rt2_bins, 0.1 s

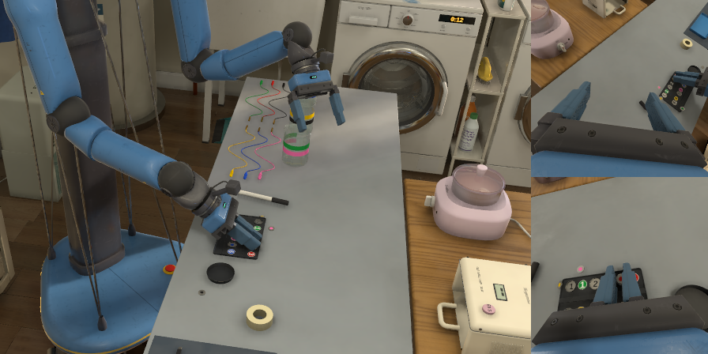R 618 -27 24, 61 48 -64, 62 -79 0, 15. L 548 258 191, 67 -26 -69, -36 -93 0, 94. Camera 1404 -853 967, -56 61 -56, 71 70 6

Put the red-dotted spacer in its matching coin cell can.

0 128 128 128 128 129 128 175 128 128 128 128 128 128 0
